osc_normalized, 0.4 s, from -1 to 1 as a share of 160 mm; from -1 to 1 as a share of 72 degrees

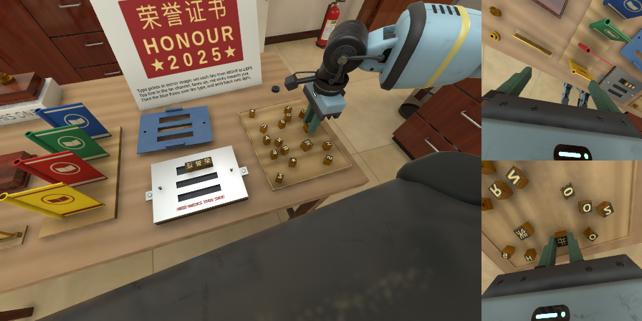R 476 -335 30, 1 0 -100, 99 -15 1, 22. L 450 350 233, 0 0 -100, 20 -98 0, 110. Base. Head -20 58. Camera 201 -24 423, 50 -18 -85, -35 -94 0

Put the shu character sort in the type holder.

[0.000, 0.006, 0.109, 0.000, 0.000, 0.000, 0.70, 0.000, 0.000, 0.000, 0.000, 0.000, 0.000, -1.00, 0.000, 0.000, 0.000, 0.000, 0.000]
